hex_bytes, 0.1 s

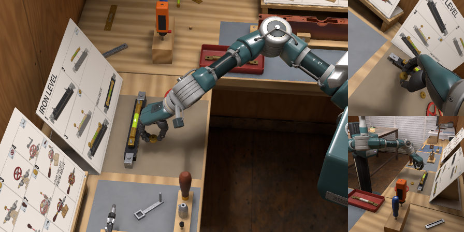R -83 1355 1158, -1 100 0, -99 -1 11, 20, tips 15 29 124, 24 65 126, 6 63 125, -10 42 57, -22 41 51. Base. Camera 1426, -1 74 68, 100 1 0

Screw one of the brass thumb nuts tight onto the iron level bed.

8008437C27FD80175DF09800800800800800800800800800800800800800800800800800800
